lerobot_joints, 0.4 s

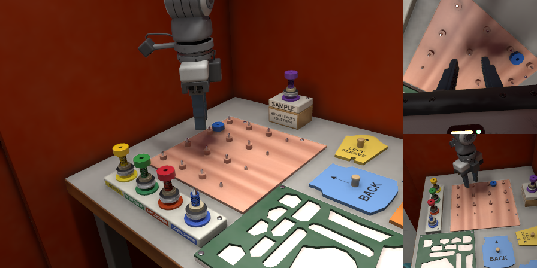R joints 7 43 96 0 41 73, 628 -68 78, 0 0 -100, 99 17 0, 37. Torso joints 526. Base. Camera 7 -243 368, 86 25 -45, 23 -97 -9
{"j1.pos": 6.8, "j2.pos": 43.0, "j3.pos": 96.0, "j4.pos": -0.2, "j5.pos": 41.0, "j6.pos": 73.5, "grip.pos": 34, "t1.pos": 525.8, "forward.pos": 0.0, "left.pos": 0.0, "turn_left.pos": 0.0}

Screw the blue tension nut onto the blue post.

{"j1.pos": 6.5, "j2.pos": 54.6, "j3.pos": 74.9, "j4.pos": 0.0, "j5.pos": 50.3, "j6.pos": 66.7, "grip.pos": 34, "t1.pos": 525.8, "forward.pos": 0.0, "left.pos": 0.0, "turn_left.pos": 0.0}
